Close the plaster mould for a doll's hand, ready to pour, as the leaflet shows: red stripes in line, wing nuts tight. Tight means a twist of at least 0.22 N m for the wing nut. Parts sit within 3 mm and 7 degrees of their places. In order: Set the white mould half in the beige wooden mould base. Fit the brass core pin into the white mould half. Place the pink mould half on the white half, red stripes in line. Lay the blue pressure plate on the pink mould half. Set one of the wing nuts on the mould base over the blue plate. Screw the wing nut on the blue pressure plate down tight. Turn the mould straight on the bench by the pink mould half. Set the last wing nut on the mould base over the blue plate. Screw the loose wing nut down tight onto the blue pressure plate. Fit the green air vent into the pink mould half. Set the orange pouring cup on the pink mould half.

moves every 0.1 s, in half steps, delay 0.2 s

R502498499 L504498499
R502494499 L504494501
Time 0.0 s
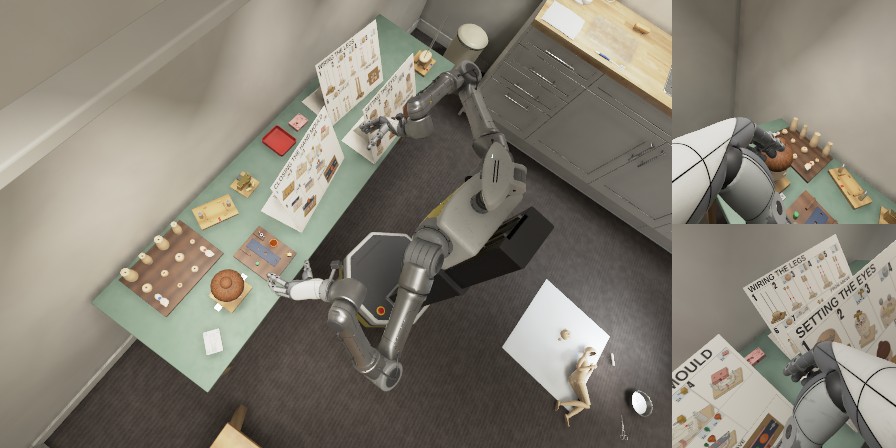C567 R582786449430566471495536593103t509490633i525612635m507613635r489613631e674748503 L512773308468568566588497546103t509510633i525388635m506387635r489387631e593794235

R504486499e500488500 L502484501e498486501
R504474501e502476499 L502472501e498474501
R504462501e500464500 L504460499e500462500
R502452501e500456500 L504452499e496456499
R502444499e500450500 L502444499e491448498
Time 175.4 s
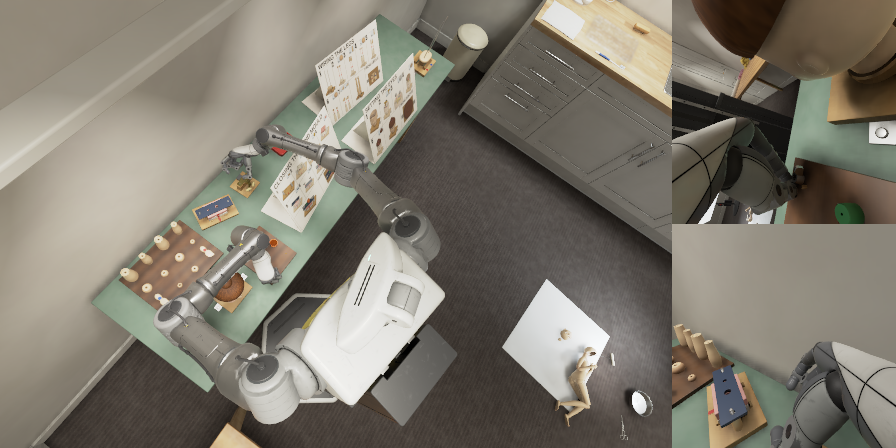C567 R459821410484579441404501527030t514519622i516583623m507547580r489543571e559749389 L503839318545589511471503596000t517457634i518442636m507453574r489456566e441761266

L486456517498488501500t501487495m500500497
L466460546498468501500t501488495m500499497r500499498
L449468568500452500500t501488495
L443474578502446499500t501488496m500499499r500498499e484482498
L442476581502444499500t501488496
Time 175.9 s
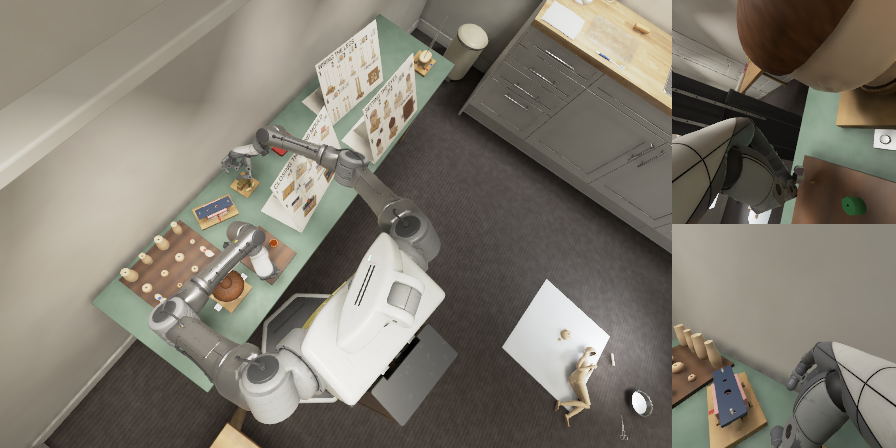C567 R459821410484579441404501527030t514519622i516583623m507547580r489543571e559749389 L499832322543589515462503592000t517457634i518442636m507453569r489455561e438758265

L441476583502444499500t501488496
L442480582502444499500t501487496
L442480582501442502500t501487496
L442484582501442502500t501487496
L443486584503444501500t501488496
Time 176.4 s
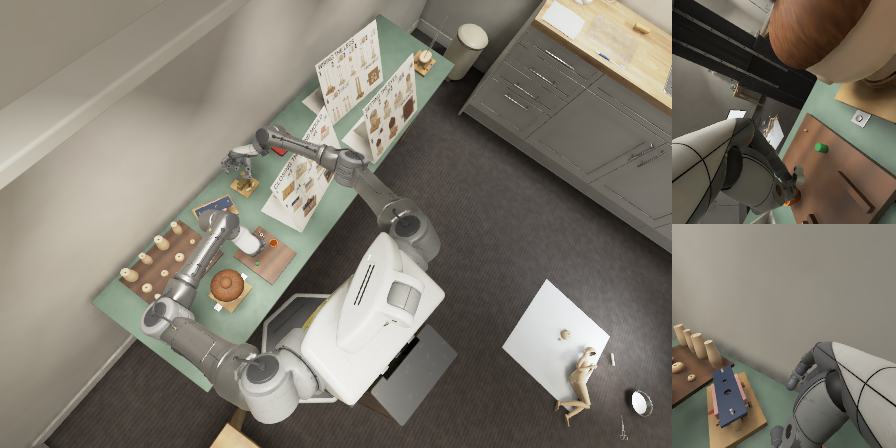C567 R458821410484579441404501527030t514519622i516583623m507547580r489543571e559749389 L484826345531589533423504563000t517457634i518442636m507452568r489453560e435755265

L443488584503444501500t501488496e504494520
L445488583503442501500t501488495e506492524
L445490583503442501500t501488495
L443492584503444501500t501488496
L445494583503444501500t500488496
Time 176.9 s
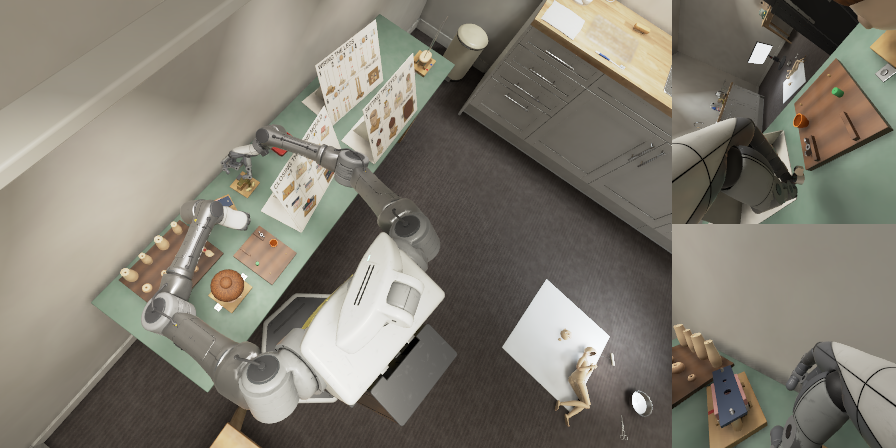C567 R459821410484579441404501527030t514519622i516583623m507547580r489543571e559749389 L468823367511589544402504518000t517457634i518442636m507452568r489453560e436754269

L448494580503446503500t500488496
L460502563503456503500t500487496
L476516539502472504500t500487496
L489522516t500487496
L499512503503496501500t500488496
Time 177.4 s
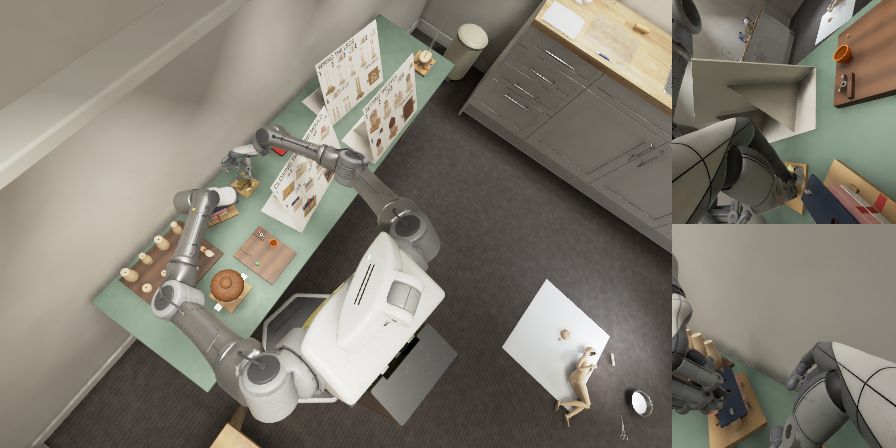C567 R459821410484579441404501527030t514519622i516583623m507547580r489543571e559749389 L453822388491589544404504472000t517457634i518442636m507452568r489453560e441753278

Lt500488496
L500498496t500488495
L500498496501500502500t500488495
Lt500488496
Lt500488496
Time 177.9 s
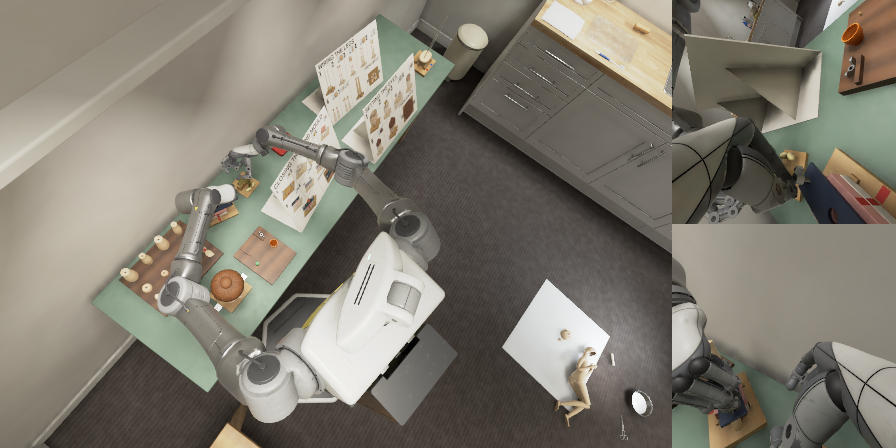C567 R459821410484579441404501527030t514519622i516583623m507547580r489543571e559749389 L451825390488589544406503467000t517457634i518442636m507452568r489453560e443754279

L501498497502500499500t500488496
L501502497505498498500t500487496
L501504497508498499500t500487496
L501508497506498499500t500487496
L499508498504500498500t500488496
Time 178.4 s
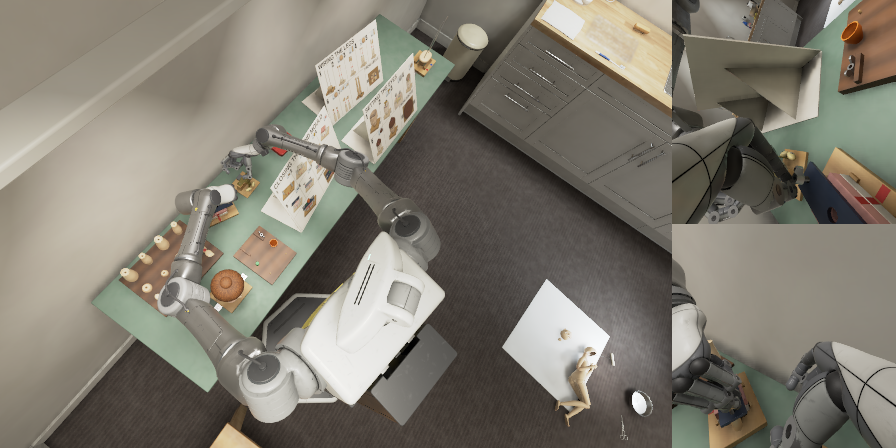C567 R459821410484579441404501527030t514519622i516583623m507547580r489543571e559749389 L451826391488588545406504466000t517457634i518442636m507452568r489453560e444754279

L502508499t500488495
L501506497502500499500t500488495
Lt500488496
Lt500488496
Lt500488496
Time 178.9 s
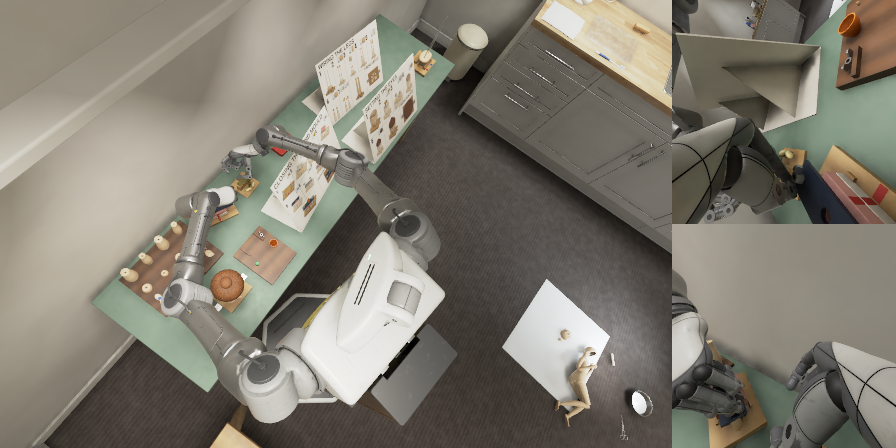C567 R459821410484579441404501527030t514519622i516583623m507547580r489543571e559749389 L451828391488587548406506466000t517457634i518442636m507452568r489453560e445756279

Lt500488496
Lt500494498i501507498
Lt500499500i500500501
Lt500501500i500499500
Lt500501500i500500499
Lt500501500i500500499
Lt500501500i500496500
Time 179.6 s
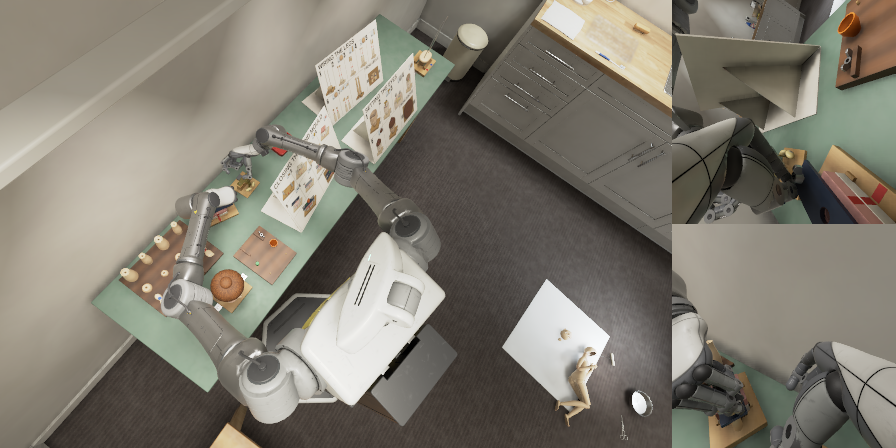C567 R459821410484579441404501527030t514519622i516583623m507547580r489543571e559749389 L451828391488587549406506466000t517458634i517440637m507452568r489453560e445756278

Lt499504500i499492499m500500501
Lt499507500i498485499m500501506r500502505
L501498497i499490497
Lt500503499i500496499m500500503r500501506
Li500503501m500502505r500501506
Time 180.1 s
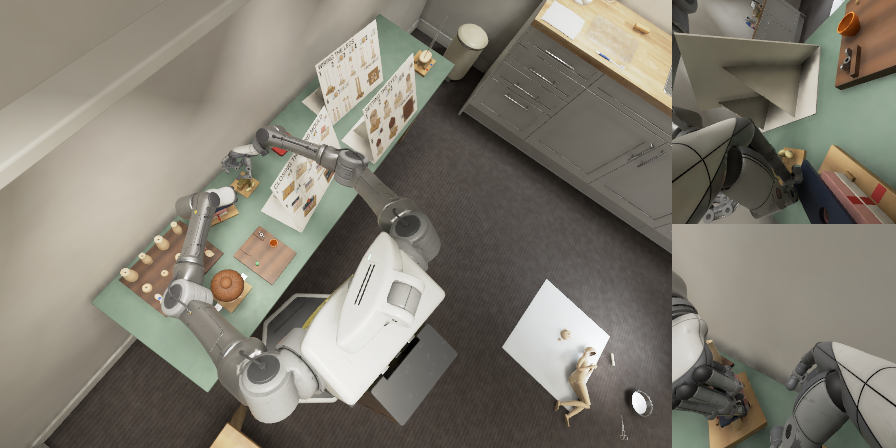C567 R459821410484579441404501527030t514519622i516583623m507547580r489543571e559749389 L451828391488587548406506466002t516463635i517436636m507452570r489454561e445756279

Lt500499500i500503501r500501505
Lr500502504
Lt500500501m500500502r500501502
L500490496m500499502
L502480495
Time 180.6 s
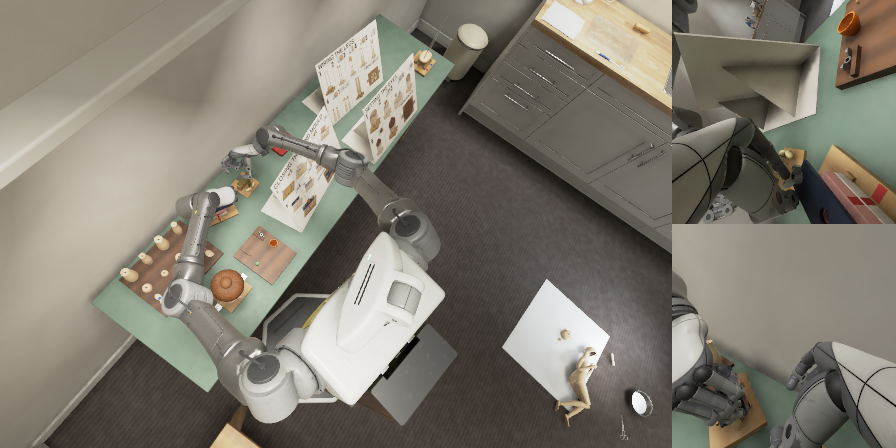C567 R459821410484579441404501527030t514519622i516583623m507547580r489543571e559749389 L451828391488587548406506466005t516465634i517433636m507455578r489457571e445756279

L502472495
L503470492m499499501e483486497
L500476491e486488498
hold
hold
